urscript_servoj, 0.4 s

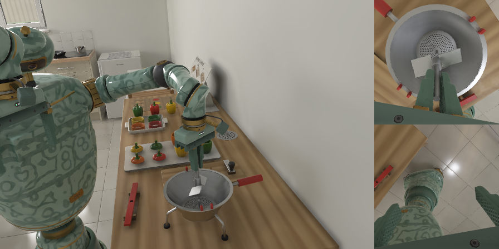R joints 136 51 -86 114 -107 142 -165, 345 -225 1254, 0 0 -100, 0 -100 0, 110. L joints 113 17 -100 70 141 -110 68, 566 99 1084, 0 0 -100, -33 -94 0, 9. Torso joints 328. Base. Camera 880 -531 1521, -43 81 -40, 89 45 -6
servoj([2.3785, 0.8921, -1.4956, 1.9836, -1.8751, 2.4824, -2.8827]) # right
rq_move(0) # right
servoj([1.9657, 0.3011, -1.7436, 1.2212, 2.4528, -1.9119, 1.1801]) # left
rq_move(233) # left
set_torso([0.328])
set_base([0.000, 0.000, 0.0000])

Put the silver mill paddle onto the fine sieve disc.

servoj([1.9206, 0.3116, -1.7444, 1.2335, 2.4122, -1.8755, 1.1641]) # left
rq_move(254) # left
set_base([0.000, 0.000, -0.0005])
